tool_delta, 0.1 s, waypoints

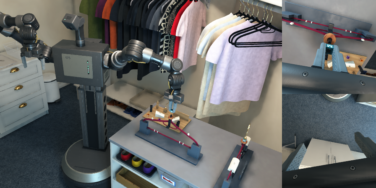R -630 650 1394, 0 100 0, 99 0 -17, 110. L 227 829 1240, 0 100 0, -82 0 57, 15. Base. Camera 1111, 2 51 86, 100 -4 0

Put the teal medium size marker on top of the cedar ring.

R499500500 L503501512500500500485 B500500501
